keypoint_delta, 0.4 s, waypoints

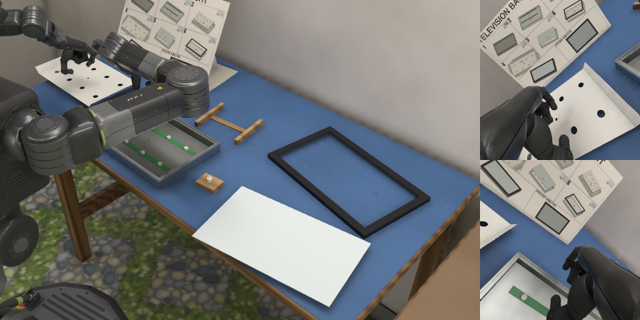R -268 884 1400, 0 100 0, 65 0 76, 30, tips 16 15 107, 16 78 108, 6 43 74, -10 40 66, -21 39 60. L -502 888 1548, -1 100 -1, -69 -1 -73, 30, tips 15 -15 107, 16 -78 107, 7 -43 74, -10 -41 66, -22 -39 60. Base. Camera 971, 0 63 78, 100 0 0

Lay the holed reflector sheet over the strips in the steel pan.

R396514587501500507499499497t500500500i500500500m500500500r500500500l500500500 L416500619497501499503501505t499500500i500500500m500500500r500501499l500500499 B500500500
